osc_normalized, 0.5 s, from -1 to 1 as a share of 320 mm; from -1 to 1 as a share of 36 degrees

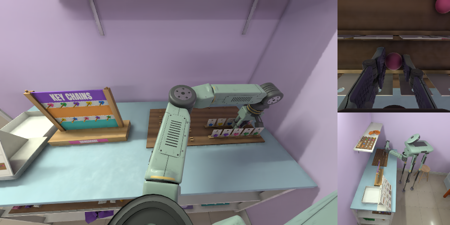R 497 -556 59, 17 -6 -98, -30 -95 0, 28. Base. Head -21 42. Camera 235 -30 546, 70 -27 -66, -35 -94 0

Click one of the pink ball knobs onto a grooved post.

[0.078, 0.239, 0.261, -0.005, 0.006, 0.100, 0.75, 0.000, 0.000, 0.000, 0.000, 0.000]
